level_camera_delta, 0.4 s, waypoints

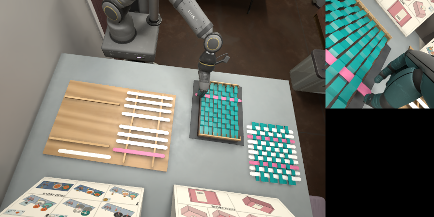R 197 630 301, 0 100 0, -15 0 -99, 13, tips 12 22 105, 13 57 106, 5 37 62. Base. Camera 690, 4 94 33, 100 -5 0

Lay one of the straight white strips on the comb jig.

R477499521500492500501t500500500i500500500m500500499 B500500500
